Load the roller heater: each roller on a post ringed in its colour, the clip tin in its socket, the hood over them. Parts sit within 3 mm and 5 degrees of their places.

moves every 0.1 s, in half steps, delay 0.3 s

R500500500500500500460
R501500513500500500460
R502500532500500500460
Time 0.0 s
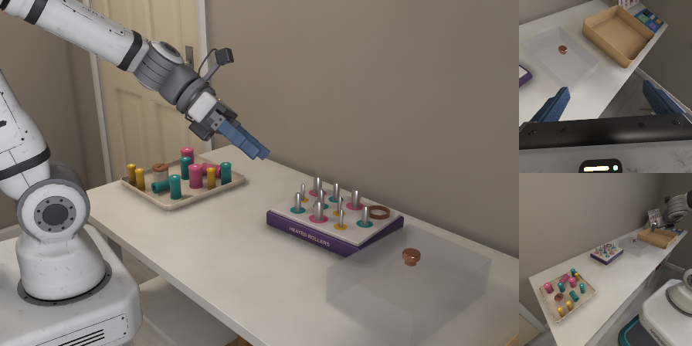C524 R503587466574557465487461409110e384510452

R503502561501496502460
R505504588501492504460
R501506614502486507465
R494512630505478512500
R487516637506472516500
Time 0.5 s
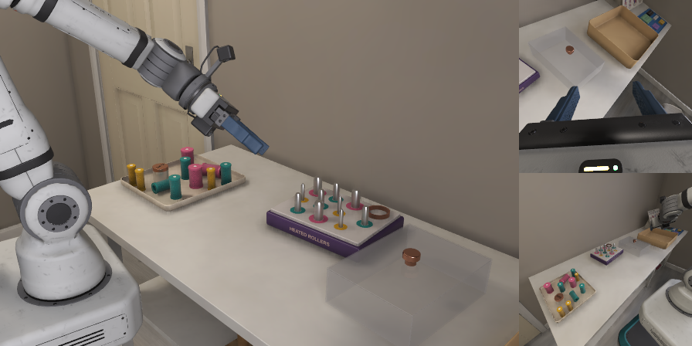C524 R503588474574558467489462408075e389509451

R478518637508468518500
R466520636507466520500
R455522631507466520500
R439524623508466518500
R424528615508464518500
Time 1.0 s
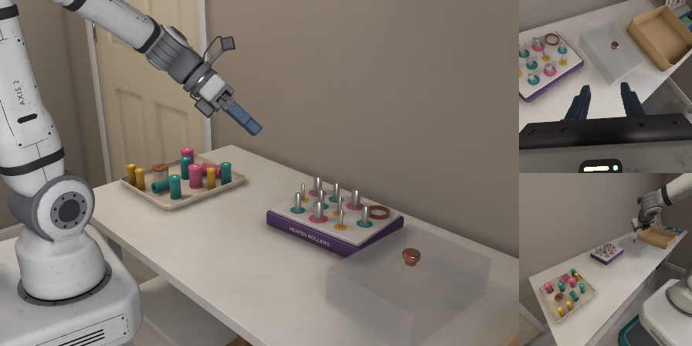C524 R501591507572568485513466407045e403506455

R414530606508464518500
R410532603507464520500
R412532604507466520500
R416534607507466520500
R423532613509466521500
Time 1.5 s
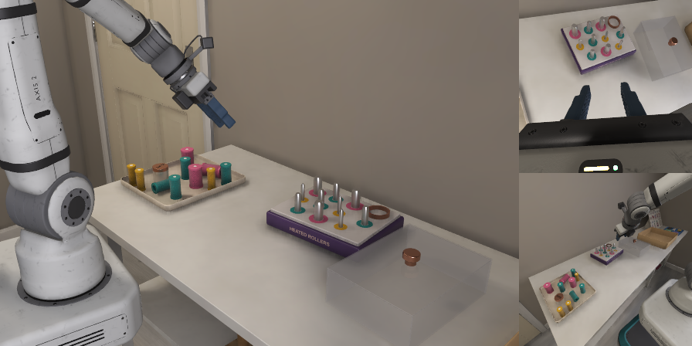C524 R485597535563578507542474413045e410506459

R429532618509466521500
R433530621508466518500
R431530621508468518500
R431526613507474514500
R438524602506482510500
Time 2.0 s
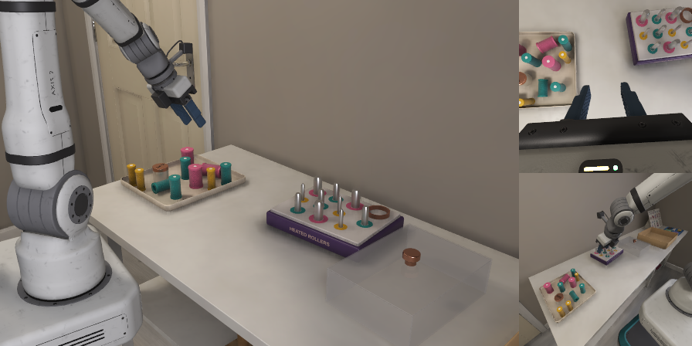C524 R464605563543586527568489428045e415506471

R449520582502490507500
R462514561
R479508534501498502500
R491502512502498500500
hold
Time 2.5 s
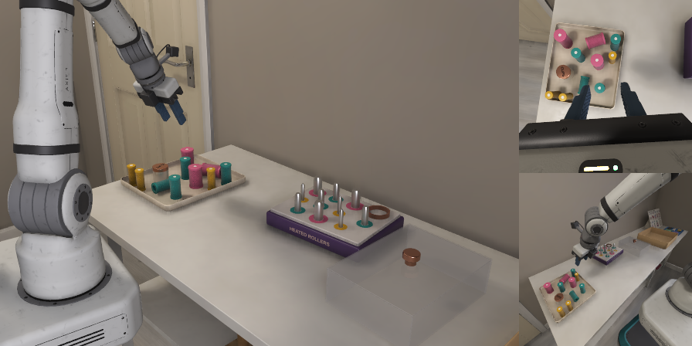C524 R447613591527589537582499442045e417509491

R500498500
hold
R502504500
R500514500e500514500
R500528500e500530498
